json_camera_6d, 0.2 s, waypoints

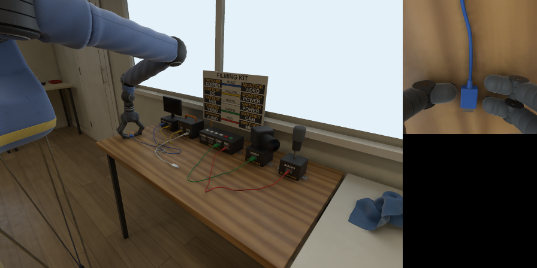R -443 17 1381, -6 90 43, -84 19 -50, 32, tips 0 -28 158, 15 27 159, -15 27 160. Base. Camera 540, -1 -92 -38
{"arm": {"position": [-0.443, 0.017, 1.381], "rotation": [0.533, 0.396, -0.748, -0.844, 0.189, -0.502], "gripper": 0.032, "thumb": [0.000, -0.028, 0.158], "index": [0.015, 0.027, 0.159], "middle": [-0.015, 0.027, 0.160]}, "base": [0.000, 0.000, 0.000]}

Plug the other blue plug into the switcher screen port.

{"arm": {"position": [-0.442, 0.016, 1.380], "rotation": [0.534, 0.397, -0.747, -0.844, 0.190, -0.502], "gripper": 0.032, "thumb": [0.000, -0.028, 0.159], "index": [0.015, 0.027, 0.161], "middle": [-0.015, 0.027, 0.160]}, "base": [0.000, 0.000, 0.000]}
